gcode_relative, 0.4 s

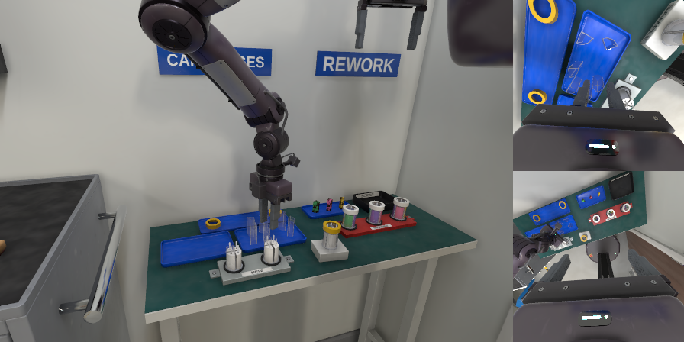R 443 30 496, 0 0 -100, 0 -100 0, 110. L 418 281 70, 0 0 -100, -84 -54 0, 32. Base. Camera -216 367 439, 94 -8 -34, -8 -100 2

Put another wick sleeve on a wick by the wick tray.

T2 G91 G1 X-0.2 Y0.1 Z-3.3 A0.0 B0.0 C0.0 S28.7
